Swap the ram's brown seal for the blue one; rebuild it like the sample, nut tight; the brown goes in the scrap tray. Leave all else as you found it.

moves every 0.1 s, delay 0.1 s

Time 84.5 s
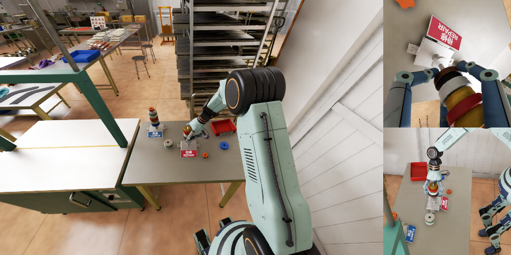C546 R493653379453588498412453497052t500472644i535512647m464512646e531539317

R500496500501500498500t500482502i509509500m491510500
R498496500500500494500t500481502i507510500m495509500
R497493500500500489500t500487502i504508500
R496490500501500485500t500496501i500504500m500503500
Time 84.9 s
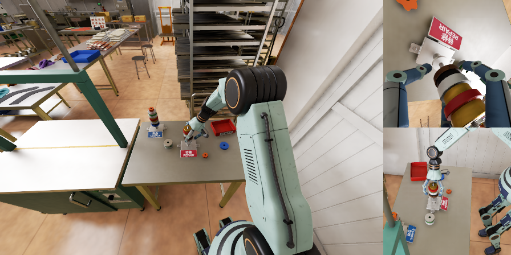C546 R493651379461592498408461497077t500454646i541521647m458521647e529538315

R495489500501500483500m501502500
R495489500501500482500
R496489500501500482500
R496490500500500483500
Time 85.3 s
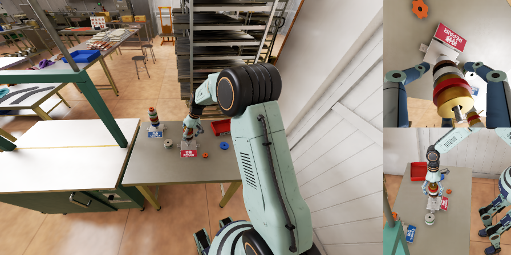C546 R492646379486599499401486497077t500453647i541523647m459523647e522536311

R497493500500500487500
R498496500501500491500
hold
R500499500
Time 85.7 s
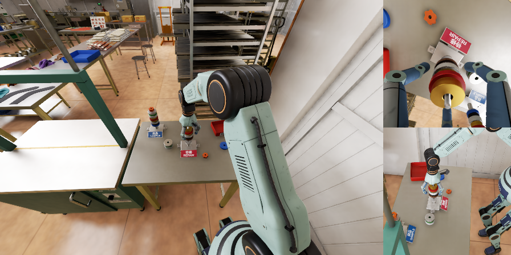C546 R491644379500600500400500497077t500453647i541523647m459523647e519536311

hold
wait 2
Rt500505500i495498500m504498500
R500501500
Rt500505500m504498500
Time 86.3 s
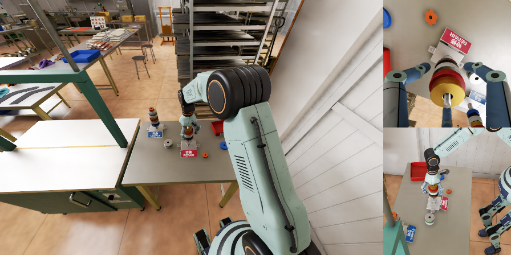C546 R491644380500600500400500497073t500456647i539522647m461522647e519536311

Rt500505500i496498500m504498500
Rt500505500i496497500m504498500
Rt500505500i496497500m504497500
Rt500505500i496497500m504497500
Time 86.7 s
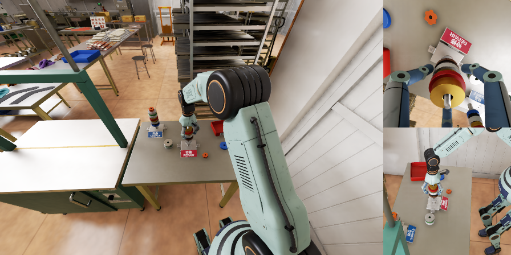C546 R491644379500600500400500497061t500463647i533519647m466520647e519537311

Rt500505500i495498500m504497500
Rt500501500i495498500m505498500
Ri499500500m502500500
Rt500510497i490494497m510494497
R499499500t500519494i480488492m520488492
R500496500t500525491i472484487m528484487
R500491500i473484487
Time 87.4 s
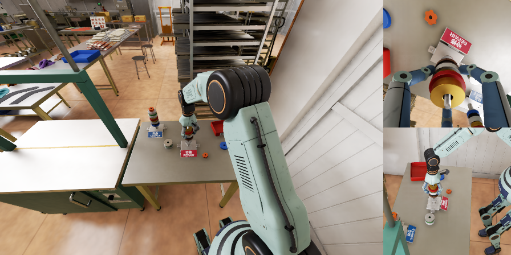C546 R491644379500600500400500497053t500466647i530517647m470517647e519537311

R499481501t500523491
R499471501
R500461500m526484487
R499452499
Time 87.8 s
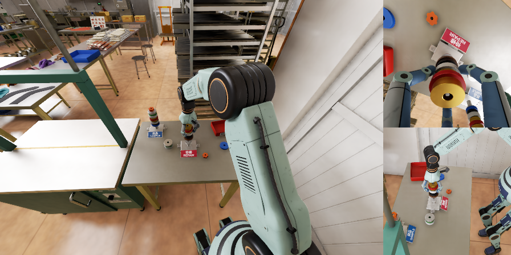C546 R491636380500600500400500497051t500467647i530516647m471517646e520533307

R496459496
R491472492
R480485483
R470494473
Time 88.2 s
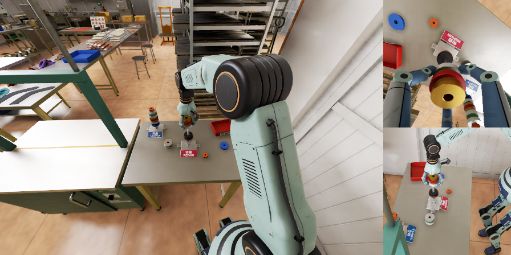C546 R489623378500600500400500497051t500467646i530516647m471517646e521529303

R465505468
R465517468
R469528472499500500500
R475537477
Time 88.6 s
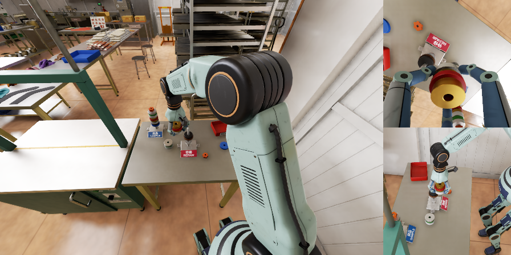C546 R475625366500600500400500497051t500467646i530516647m471517646e516527298

R481544483
R486547487
R491549491
R495550494
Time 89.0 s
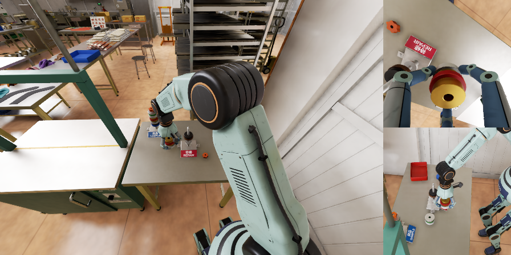C546 R466644358500600500400500497051t500467646i530517647m471517646e509533301

R497549497
R499546498i472485486m525483487
R500536498
R501525499
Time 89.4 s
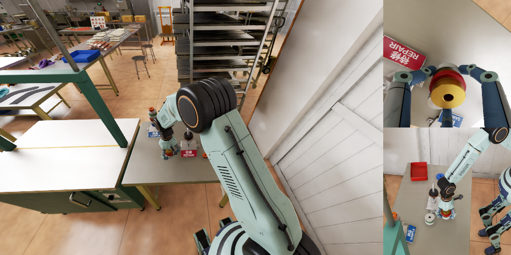C546 R464666356500600499400500497051t500467646i530517646m471517646e502543308

R501514500
R500506500
R500501500
hold
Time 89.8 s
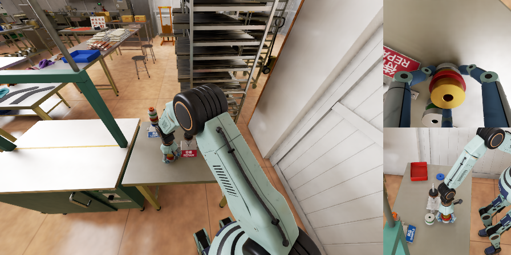C546 R464675356500600499400500497051t500467646i529517646m470517646e500548311

hold
hold
R500499500t500517494i479488491m520487491
Rt500506498i493496498m507495498
R500498500t500499500i501500500m499500500
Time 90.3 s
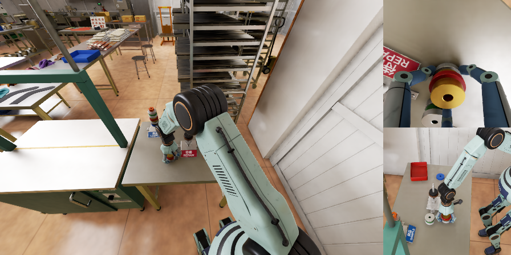C546 R464675356500600499400500497052t500467646i529517646m470517646e500548311

R500497500t500497500i502502500m497501500
R500491499t500496500i504502500m496502500
R500483499t500490500i508505500m492505500
R501470500t500492500i507504500m494504500
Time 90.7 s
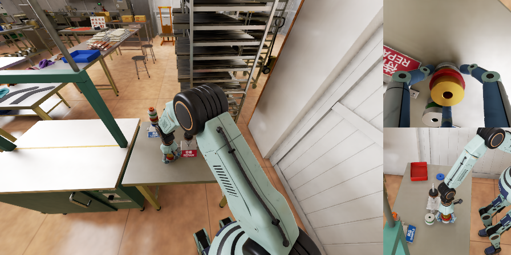C546 R464672356500600500400500497060t500462647i533519647m466519647e501545309

R500458501t500495500i504503500
R500449500t500499500i501501500m499501500
R500446500
R500446500
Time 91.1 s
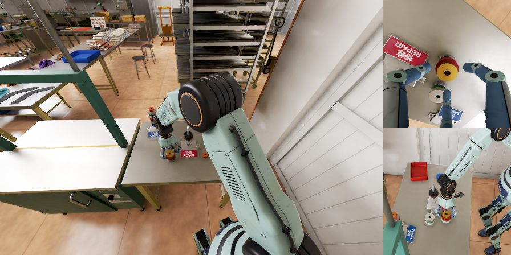C546 R464653356500600500400500497072t500455647i538522647m462522647e507535302

R499446501
R499446501
R500447501
R501454502
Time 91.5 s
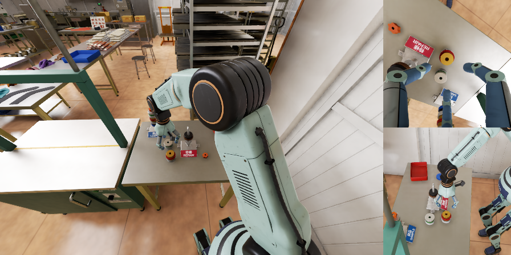C546 R464633356500600500400500497073t500455647i538522647m462522647e511528296

R504465504
R515475514
R527483525
R535491532
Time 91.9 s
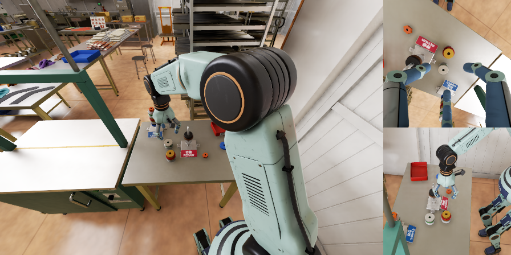C546 R467616359500600500400500497073t500455647i538522647m462522647e515524293

R539498535
R539504535
R537510533
R526518523
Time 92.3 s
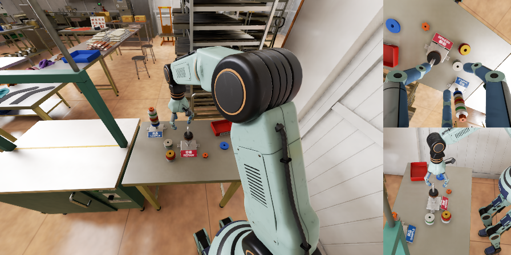C546 R483614373500600499400500497073t500455647i538522647m462522647e520526299

R515526513
R505537504
R501546501
R500550500
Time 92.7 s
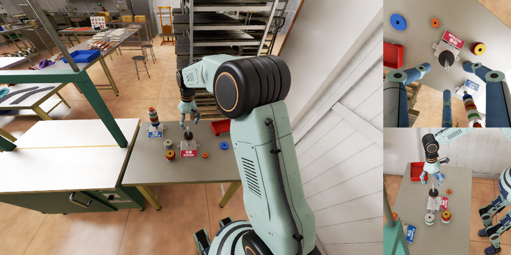C546 R491625380500600499400500497073t500455647i538522647m462522647e521531305

R500548499
R500535499
R500522499
R500510499
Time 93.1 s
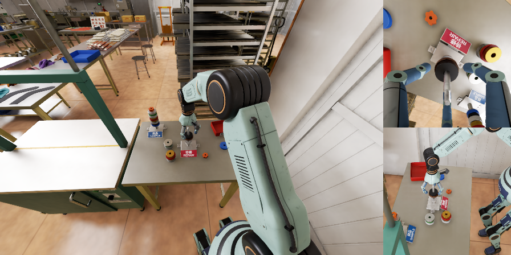C546 R491645380500600499400500497073t500455647i538522647m462522647e518537311

R500503500
hold
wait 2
R500502500t500512500i490494500m510494500
R500503500
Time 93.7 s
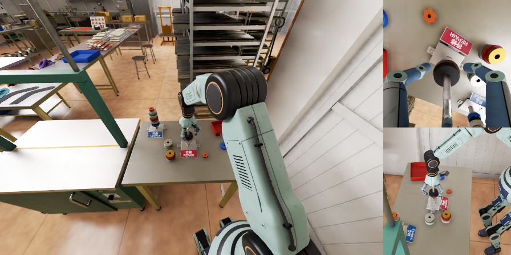C546 R491647380500600499400500497072t500456647i538522647m462522647e518538312

Rt500505500i496498500m504498500
R500501500t500510497i487493496m513493496
Rt500503500i497498500m503498500
R500499500t500511497i487492496m513493496
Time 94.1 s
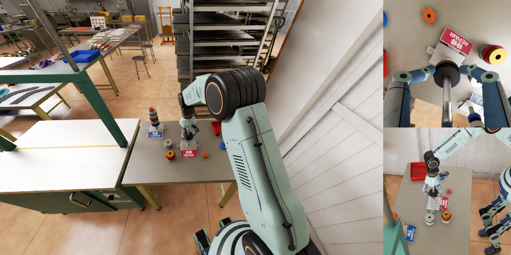C546 R491648380500600499400500497049t500467646i528516646m472516646e518538312

R500493500t500519493i477487490m523487490
R500485500t500521491i474485487m525485487
R500471500500502500500t500517494i478487490m521487490
R500460500500503500500t500515495i481489492m518489492
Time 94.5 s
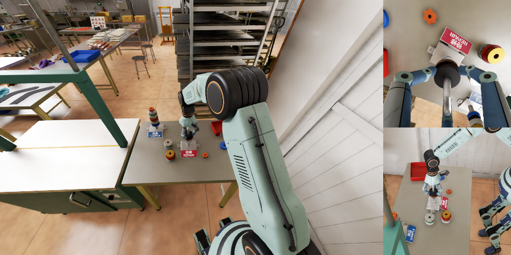C546 R491644379500600499400500498046t500469646i527516646m473516646e519536310

R500457500500502500500t500514496i482490493m517489493
R501460500500502500500t500513496i483491493m516490493
R508469500500502500500t500513496m515490494
R518479501500502500500t500512496i484492494m514491494
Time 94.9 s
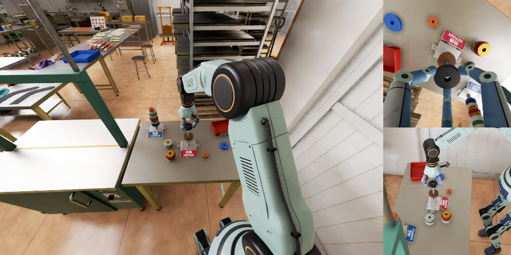C546 R491628380500600500400500501047t500468646i527516646m473516646e521531306

R532487501499503500500i485492494m513491495
R545493500499503500500t500511496m513492495
R551498499500503500500i486492495
R553502499500504499500
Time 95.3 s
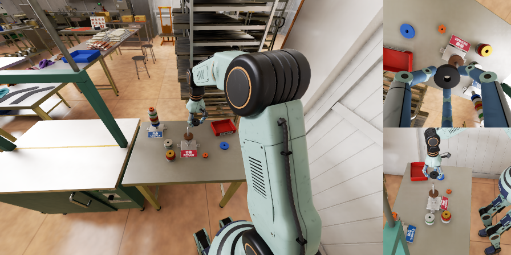C546 R504621379500600499400500505047t500468646i527516646m473516646e527527302

R551507500500504499500t500512496i485492494m514491494
R551511500500504499500t500513496i484492494m515491494
R549516500500504500500
R547522499500504500500
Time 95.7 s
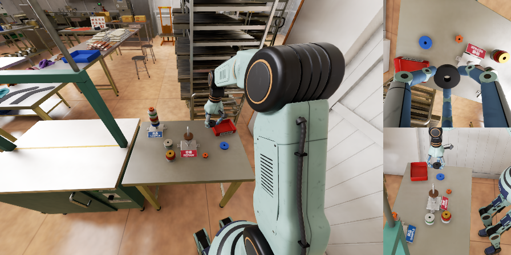C546 R530625379500600500401500511047t500468646i527516646m473515646e537525302

R542530500500504499500
R535536500500504499500
R527543499500504499500
R520547499500504499500
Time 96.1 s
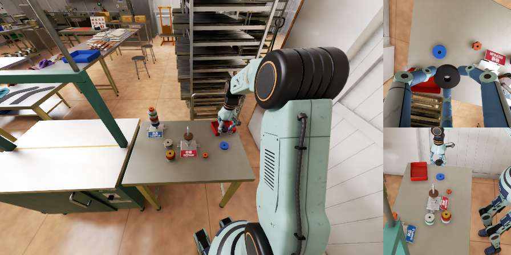C546 R547639379500600499402500517047t500468646i527516646m473515646e542529308

R512547499500504499500
R507544500501503500500
R502533500501502500500
R500521499
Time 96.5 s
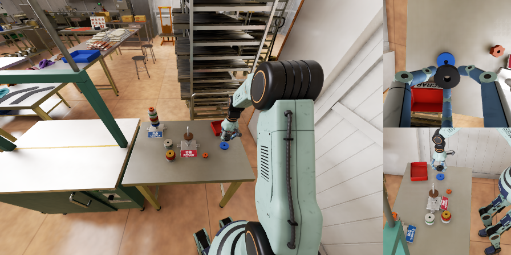C546 R552658378500600499402500522047t500468646i527516646m473515646e544537316

R499509499
R500502500
hold
hold
hold
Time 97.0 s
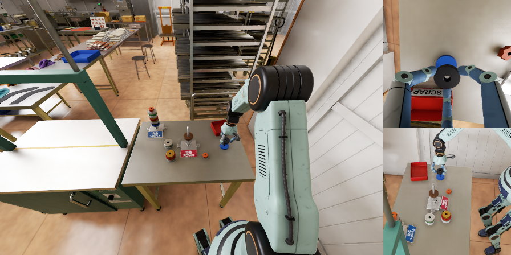C546 R551662378500600500403500523047t500468646i527516646m473515646e544538317

R500505500
R501512499
R501520499
R501524500
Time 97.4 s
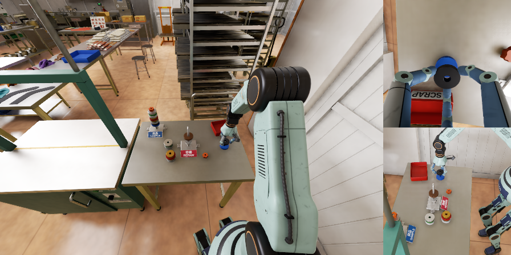C546 R552665378500600500403500523047t500468646i527516646m473515646e544539318

R501518500
R501510500
hold
R500501500
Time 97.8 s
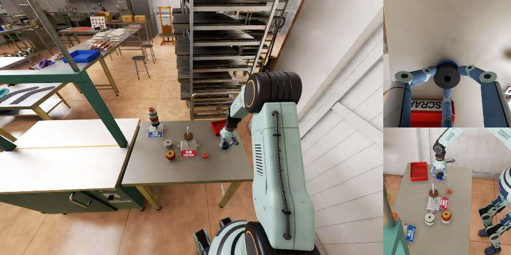C546 R552672378500600500403500523047t500468646i527516646m473515646e545544322

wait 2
Rt500506498i492496497m507495497
R500499500t500499500i499500500m501500500
Rt500498500i502501500m498501500
R500498500t500496500i503502500m497502500
R500492500t500491500i508504500m492505500
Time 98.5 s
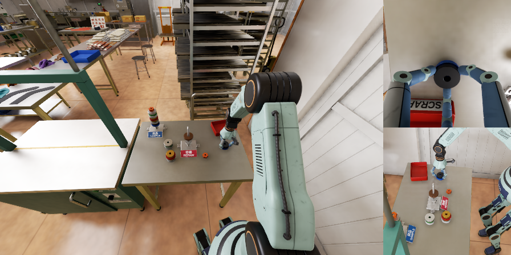C546 R552672378500600500403500523052t500466646i529517646m471517646e545544322

R500483500i508504500
R499468500i505503500
R497455500500499500500
R493448500
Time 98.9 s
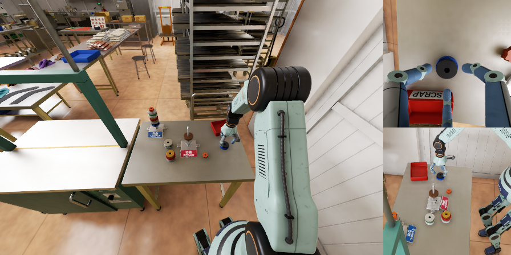C546 R552659378500600500402500522068t500458646i536521646m464521646e544537316

R488446501500499500500
R481448501499499500500
R474452501499498500500
R466457501
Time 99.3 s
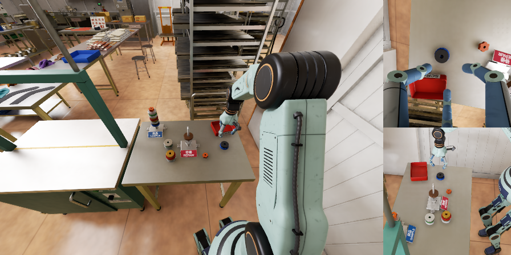C546 R545639378500600500402500521068t500458646i536521646m464521646e542529308

R460463501500499500500
R453471501500498500500
R449478501
R446486501499499501500
